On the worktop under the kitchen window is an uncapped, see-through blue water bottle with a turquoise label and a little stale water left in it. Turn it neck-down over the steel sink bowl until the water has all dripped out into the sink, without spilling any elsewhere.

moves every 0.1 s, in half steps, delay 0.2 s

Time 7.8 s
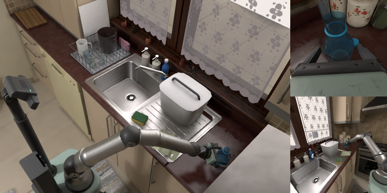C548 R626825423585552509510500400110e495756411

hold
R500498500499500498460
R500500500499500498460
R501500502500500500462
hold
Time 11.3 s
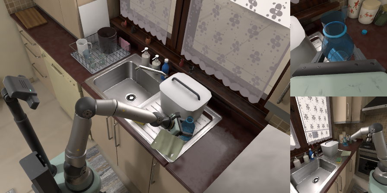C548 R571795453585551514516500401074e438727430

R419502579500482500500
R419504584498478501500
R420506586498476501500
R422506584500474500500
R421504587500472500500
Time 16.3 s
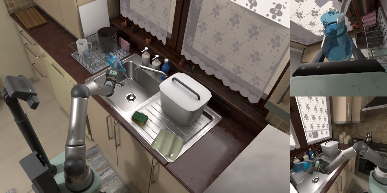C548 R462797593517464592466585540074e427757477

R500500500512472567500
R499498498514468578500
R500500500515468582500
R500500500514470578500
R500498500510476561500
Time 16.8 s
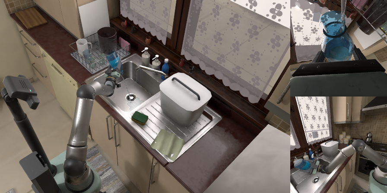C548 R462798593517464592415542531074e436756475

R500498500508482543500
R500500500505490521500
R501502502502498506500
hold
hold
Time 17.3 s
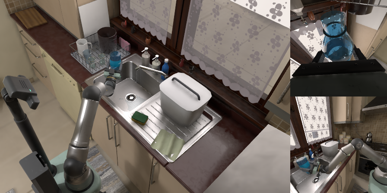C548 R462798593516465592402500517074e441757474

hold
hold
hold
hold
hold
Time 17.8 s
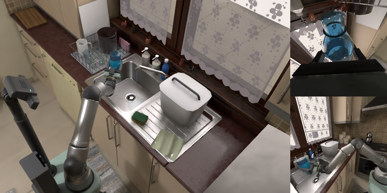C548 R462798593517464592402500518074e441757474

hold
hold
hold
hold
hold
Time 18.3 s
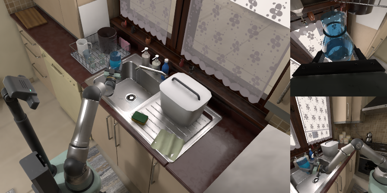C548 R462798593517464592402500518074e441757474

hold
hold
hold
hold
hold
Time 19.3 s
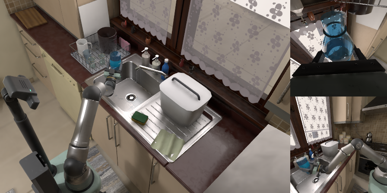C548 R462798593517464592402500518074e441757474

hold
hold
hold
hold
hold
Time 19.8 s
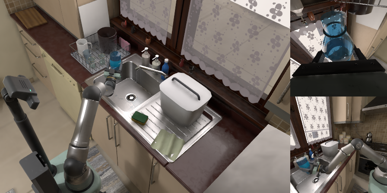C548 R462798593517464592402500518074e441757474

hold
hold
hold
hold
hold
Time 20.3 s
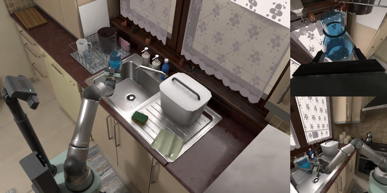C548 R462798593517464592402500518074e441757474

hold
hold
hold
hold
R500498500495512472500
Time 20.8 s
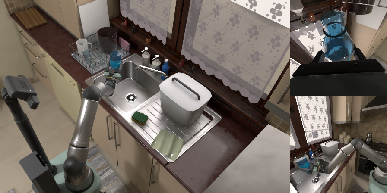C548 R462798593517464592402500518074e441757474

R500498500490522442500
R497500499487530420500
R500500500483536407500
R500500500481540401500
R502498499483540400500
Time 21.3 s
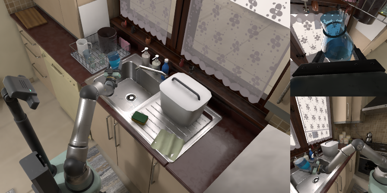C548 R462798593516465592423554534074e433757476

R500500500483540400500
R498500501483540400500
R500500500481540401500
R500500500481538401500
R500500500483538400500
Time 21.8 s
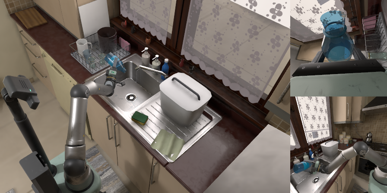C548 R462798593516465592505593535074e420759479

R502500496483536407500
R513498479482524437500
R527498458480510470500
R539498437474504484500
R545498428469502483500e505446453
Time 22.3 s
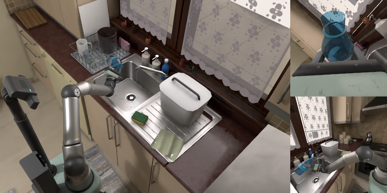C548 R465798588517470594577564507074e411759478

R550498420468500481500
R551498419468498481500
R555498417469500480500
R555500414469500480500
R557500413468500481500
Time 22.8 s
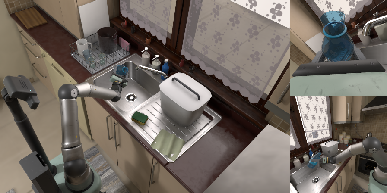C548 R477797569514494599586550491074e414744464

R562498410468502481500
R562498410470502481500e518462444
R562500407472504483500e517468447
R564502409471506486500e518470444
R565500407472506487500e517474447
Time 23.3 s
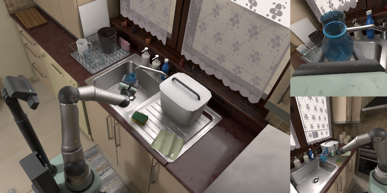C548 R493797544517519597593528478074e420733448

R567500406475508488500
R566500409476512490500
R568500411477514491500
R569502410478514493500e512488468
R569502410481516493500e510492479
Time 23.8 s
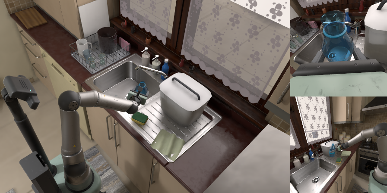C548 R513797516530541586593509464074e424727435

R570500411485518496500e510496483
R572500410489522498500e512498492
R576502412492524498500e514502503
R577502414496526501500e517506515
R578502416498528501500e520510523
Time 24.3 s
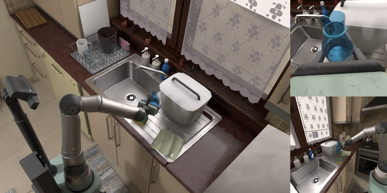C548 R531798494544550574586501449074e428726432

R579500417500530500500e525512529
R583500419500530500500e532516536
R587502422499530498500e540522541
R588504423499532498500e545526542
R589506428500532500500e552530542
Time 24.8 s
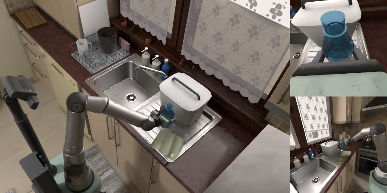C548 R553798471562552560569501428074e436731440

R591506431500530500500e560534539
R593508434500528500500e565540536
R594508436501528497500
R595512438501528497500
R594516439500528500500
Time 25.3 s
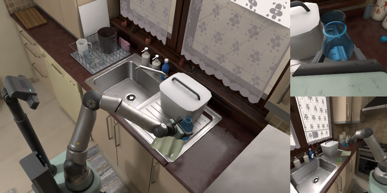C548 R578800451576552540547501412074e453741450

R594522439500526500500
R593526444499524498500e580560511
R591532448499522498500e578564505
R587536453500520500500e577564496
R580540458502516499500
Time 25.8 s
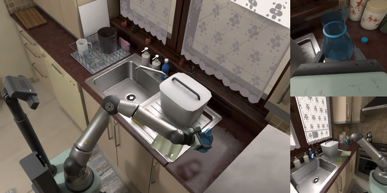C548 R604806435583552520524500403074e475756453

R570544467501512497500
R554546476499510498500
R539544483
R527540489500502500500
R517536493502502499500
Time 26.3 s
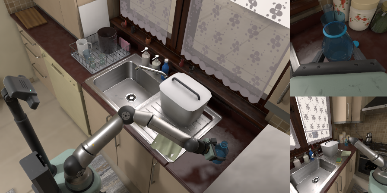C548 R623818425585552510511500401074e491770449

R507526500
R503516501
R500508500
hold
hold
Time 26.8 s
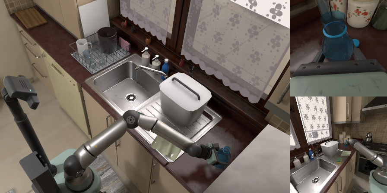C548 R626826423585551509510501401074e494774449

hold
R500502500500500500536
hold
hold
hold
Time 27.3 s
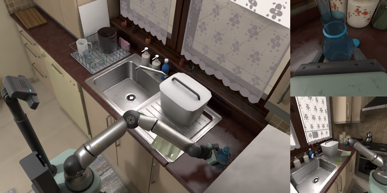C548 R626826423586551509510501401104e494774449

R498498501
R487492499
R472482497
R448466494
R428452493
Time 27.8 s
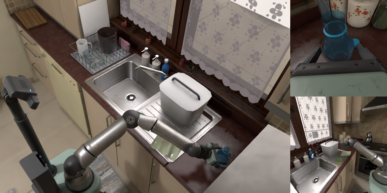C548 R624825423585551509510501401110e492772450

R417442491e430434518
R414438491498500501500
R421442493
R432448493
R452462494
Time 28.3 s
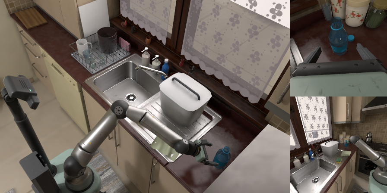C548 R602809421586551509510500401110e473754453

R471476496
R487490499
hold
hold
hold
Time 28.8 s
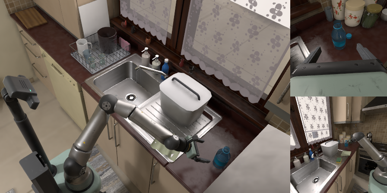C548 R594803420585551509510500401110e465748452

hold
hold
hold
hold
hold
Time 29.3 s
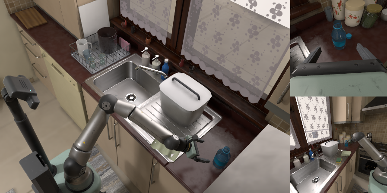C548 R594803420585551509510500401110e466748452

hold
hold
hold
hold
hold
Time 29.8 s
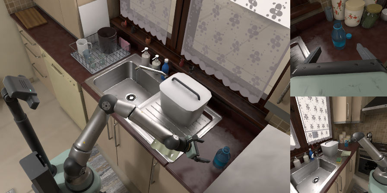C548 R594803420585551509510500401110e466748452

hold
hold
hold
hold
hold
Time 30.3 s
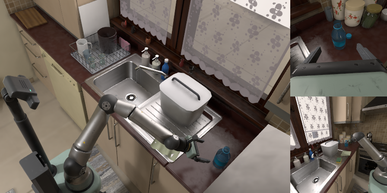C548 R594803420585551509510500401110e466748452

done
